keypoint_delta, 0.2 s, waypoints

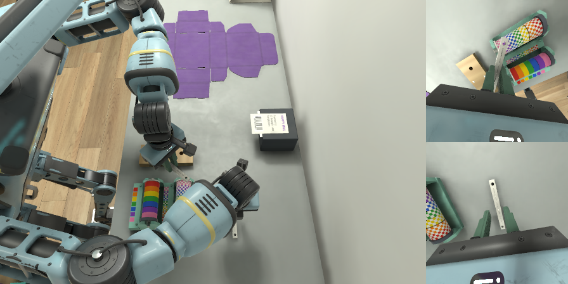R 48 831 284, 0 100 10, 100 0 2, 28. L -125 763 389, 7 100 -5, -66 0 -75, 12. Base. Camera 882, -1 85 52, 100 1 0

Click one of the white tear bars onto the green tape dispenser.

R500500500 L482500485504500509493500487 B500500500
